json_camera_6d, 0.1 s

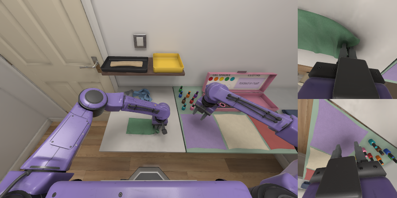R 310 100 617, 0 65 76, -64 -58 49, 43. L 59 199 702, -8 64 76, 100 5 6, 10. Base. Head 0 50. Camera 679, 0 -64 -77
{"right": {"position": [0.310, 0.100, 0.617], "rotation": [-0.765, 0.492, -0.416, -0.644, -0.583, 0.495], "gripper": 0.043}, "left": {"position": [0.059, 0.199, 0.702], "rotation": [-0.005, -0.765, 0.644, 0.997, 0.048, 0.064], "gripper": 0.010}, "base": [0.000, 0.000, 0.000], "head": [-0.001, 0.872]}

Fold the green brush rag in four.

{"right": {"position": [0.310, 0.100, 0.617], "rotation": [-0.765, 0.492, -0.416, -0.644, -0.583, 0.495], "gripper": 0.043}, "left": {"position": [0.055, 0.200, 0.704], "rotation": [-0.004, -0.762, 0.648, 0.997, 0.050, 0.065], "gripper": 0.008}, "base": [0.000, 0.000, 0.000], "head": [-0.002, 0.871]}
